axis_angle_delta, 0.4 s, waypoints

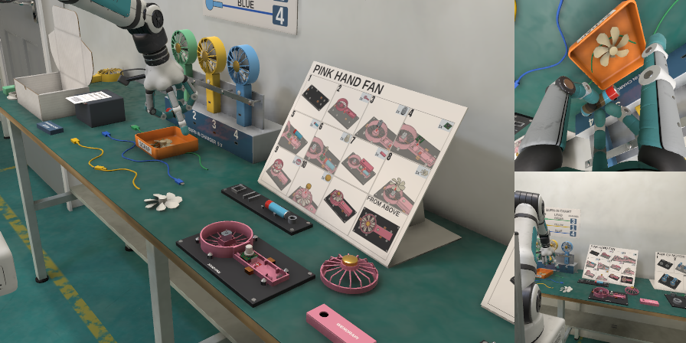R 649 295 109, 29 6 -96, 96 3 29, 16, tips 0 -17 134, 97 -31 142, 9 12 133, -10 13 132, -96 -31 143. Base. Camera 63 -948 545, 51 76 -40, 83 -56 0

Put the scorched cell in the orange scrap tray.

position: 1.1 5.9 -4.5; rotation: -0.20 0.98 0.07 15.1; gripper: 0.1; thumb: 0.0 0.8 -0.7; index: 0.2 -0.1 -0.1; middle: 0.1 -0.9 -0.4; ring: 0.1 -0.3 -0.1; little: 0.0 0.0 0.0
base: 0.0 0.0 0.0
